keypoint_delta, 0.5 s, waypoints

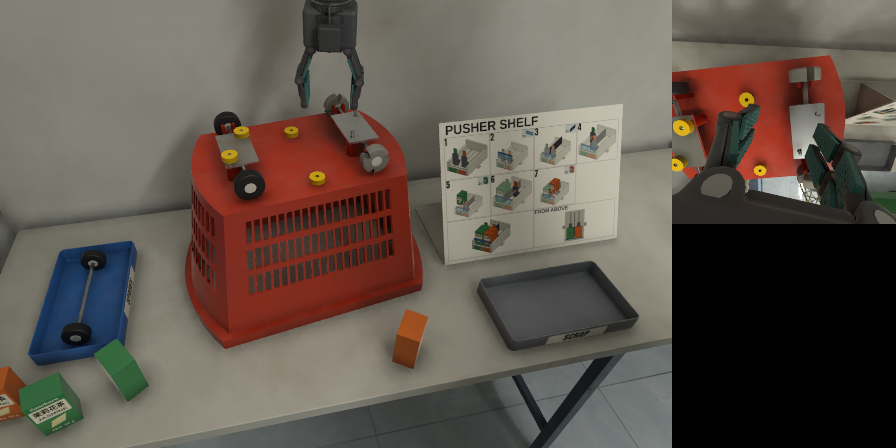R -7 375 726, -1 100 1, 100 1 -4, 70. Base. Camera 746, 1 68 73, 100 -1 0

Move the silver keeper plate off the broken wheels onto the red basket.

R542500490507500464497499532 B500500500
